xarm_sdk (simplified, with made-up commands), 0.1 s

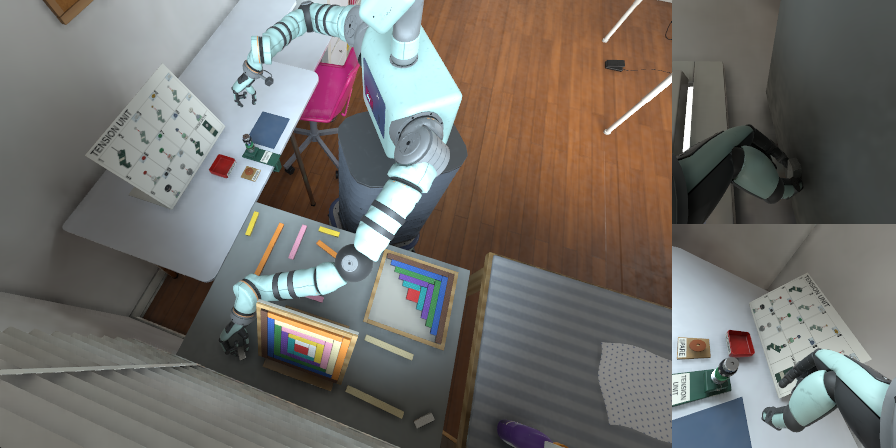R 469 -280 133, -1 0 -100, 100 0 -1, 18, tips 12 18 105, 12 61 106, 6 36 62. L 633 522 13, -8 70 -71, -99 -12 0, 8, tips 13 -24 104, 13 -53 106, 5 -36 63. Base. Camera 373 610 940, -10 -39 -91, -97 26 0
right.set_servo_cartesian([468.9, -279.6, 132.7, -179.5, 0.2, 89.9])
right.set_gripper_position(192)
right.move_thumb(12.4, 17.7, 104.6)
right.move_index(12.2, 61.2, 105.9)
right.move_middle(5.7, 35.9, 61.6)
left.set_servo_cartesian([632.5, 521.8, 13.4, -179.8, 44.8, -83.1])
left.set_gripper_position(80)
left.move_thumb(13.1, -24.4, 104.3)
left.move_index(13.3, -52.7, 105.6)
left.move_middle(5.2, -36.5, 62.7)
base.move(0.0, 0.0, 0.0)

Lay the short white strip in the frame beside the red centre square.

right.set_servo_cartesian([469.1, -279.7, 132.6, -179.5, 0.1, 89.9])
right.move_thumb(12.4, 17.1, 104.6)
right.move_index(12.1, 60.8, 105.8)
right.move_middle(5.6, 36.0, 61.9)
left.set_servo_cartesian([631.6, 517.5, 31.6, -179.8, 44.8, -83.1])
left.set_gripper_position(66)
left.move_thumb(13.1, -25.5, 104.1)
left.move_index(13.4, -50.6, 105.4)
left.move_middle(5.1, -37.3, 62.3)
